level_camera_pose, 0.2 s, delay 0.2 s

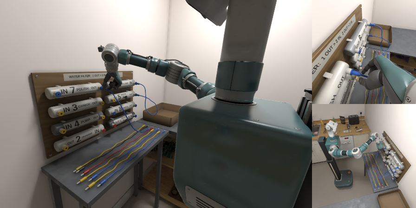R -274 140 794, -56 82 9, 51 26 82, 4, tips 15 33 124, 16 60 125, 6 44 71, -10 40 62, -21 39 56. Base. Camera 505, 1 27 96, 100 -5 0
R432535449444582509551526582004t500500500i500500500m500500500r500500500l500500500 B500500500

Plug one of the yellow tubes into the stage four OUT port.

R437530445442582502538524589012t500495500i500505500m500500502r500500503l500500503 B500500499
